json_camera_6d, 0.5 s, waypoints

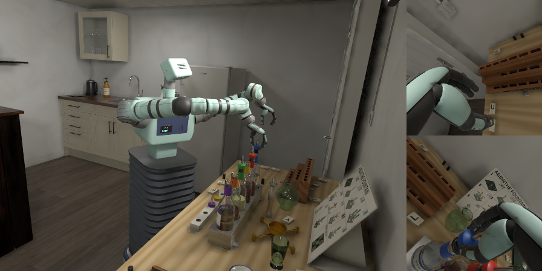R 261 50 1278, -7 96 25, 90 17 -40, 24, tips 12 20 104, 18 57 106, 3 58 105. L 363 -70 1498, -6 96 26, -97 0 -24, 44, tips 13 -11 105, 18 -68 105, 3 -68 106. Base. Camera 1448, 6 -97 -25
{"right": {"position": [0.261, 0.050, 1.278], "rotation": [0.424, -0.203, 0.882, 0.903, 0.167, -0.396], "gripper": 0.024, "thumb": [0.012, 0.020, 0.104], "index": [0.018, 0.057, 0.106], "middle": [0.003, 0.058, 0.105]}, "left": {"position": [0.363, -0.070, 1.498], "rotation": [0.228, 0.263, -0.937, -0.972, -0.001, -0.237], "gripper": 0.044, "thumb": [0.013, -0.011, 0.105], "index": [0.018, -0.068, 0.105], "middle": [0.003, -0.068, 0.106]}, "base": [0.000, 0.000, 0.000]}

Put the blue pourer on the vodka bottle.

{"right": {"position": [0.258, 0.071, 1.282], "rotation": [0.424, -0.203, 0.883, 0.903, 0.165, -0.396], "gripper": 0.027, "thumb": [0.012, 0.019, 0.104], "index": [0.018, 0.058, 0.106], "middle": [0.003, 0.059, 0.105]}, "left": {"position": [0.363, -0.070, 1.498], "rotation": [0.228, 0.263, -0.937, -0.972, 0.000, -0.236], "gripper": 0.045, "thumb": [0.013, -0.011, 0.105], "index": [0.018, -0.068, 0.105], "middle": [0.003, -0.068, 0.106]}, "base": [0.000, 0.000, 0.000]}
